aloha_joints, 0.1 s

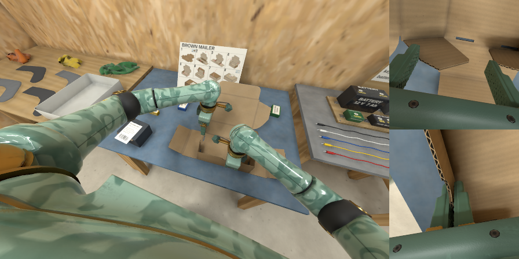R joints 47 14 -68 97 87 -123 18, 391 -30 44, -1 1 -100, 100 6 -1, 3. L joints 68 24 -74 81 98 -108 1, 520 125 94, 2 1 -100, -100 -4 -2, 86. Torso joints 352. Base. Camera 128 27 600, 55 22 -80, 37 -93 0
[1.189, 0.410, -1.297, 1.407, 1.704, -1.882, 0.013, 0.78, 0.827, 0.252, -1.182, 1.689, 1.514, -2.140, 0.314, 0.03, 0.352, 0.000, 0.000, 0.000]

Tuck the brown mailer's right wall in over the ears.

[1.187, 0.402, -1.297, 1.385, 1.722, -1.886, 0.003, 0.77, 0.820, 0.250, -1.180, 1.679, 1.488, -2.125, 0.320, 0.00, 0.351, 0.000, 0.000, 0.000]
